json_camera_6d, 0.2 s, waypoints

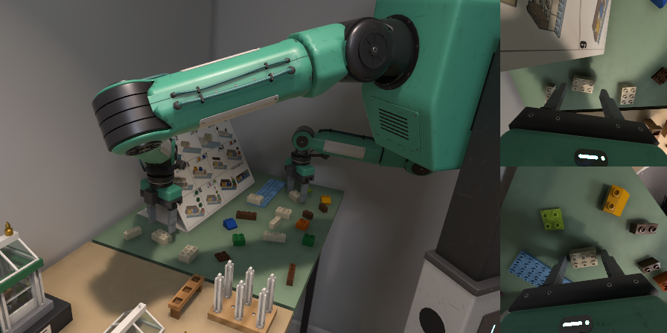R 162 98 1342, -7 92 38, 48 37 -80, 66. L -239 155 1035, -6 92 38, 81 27 -51, 66. Base. Camera 608, 7 -92 -38
{"right": {"position": [0.162, 0.098, 1.342], "rotation": [0.877, -0.126, 0.464, 0.476, 0.367, -0.799], "gripper": 0.066}, "left": {"position": [-0.239, 0.155, 1.035], "rotation": [0.578, -0.280, 0.766, 0.813, 0.271, -0.515], "gripper": 0.066}, "base": [0.000, 0.000, 0.000]}

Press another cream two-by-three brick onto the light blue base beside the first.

{"right": {"position": [0.162, 0.098, 1.342], "rotation": [0.881, -0.124, 0.457, 0.468, 0.367, -0.804], "gripper": 0.037}, "left": {"position": [-0.239, 0.155, 1.035], "rotation": [0.578, -0.280, 0.766, 0.813, 0.271, -0.515], "gripper": 0.066}, "base": [0.000, 0.000, 0.000]}
